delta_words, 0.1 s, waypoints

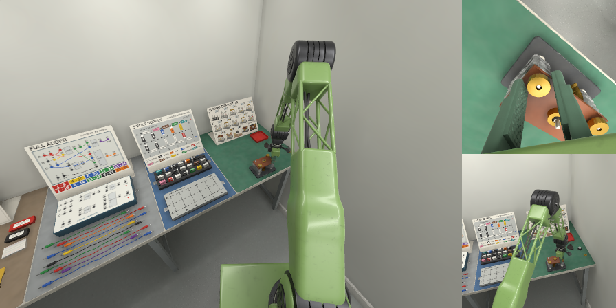R 282 834 810, 1 100 1, -13 1 -99, 31. Base. Head -1 44. Camera 919, 0 69 72, 100 0 0

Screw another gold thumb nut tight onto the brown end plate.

R right 0 tipnear 1 ccw 21 B500500500 E499500
